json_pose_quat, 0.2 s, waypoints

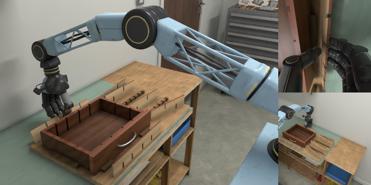R 925 74 72, -16 0 -99, 99 5 -16, 13, tips 0 -19 176, 30 17 178, 0 17 178, -30 17 179. Base. Camera 60 725 700, 52 -73 -45, -81 -59 1
{"arm": {"position": [0.925, 0.074, 0.072], "rotation": [0.056, -0.688, -0.722, 0.056], "gripper": 0.013, "thumb": [0.000, -0.019, 0.176], "index": [0.030, 0.017, 0.178], "middle": [0.000, 0.017, 0.178], "ring": [-0.030, 0.017, 0.179]}, "base": [0.000, 0.000, 0.000]}

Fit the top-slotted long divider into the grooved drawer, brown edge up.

{"arm": {"index": [0.030, 0.017, 0.179], "middle": [0.000, 0.017, 0.179]}}
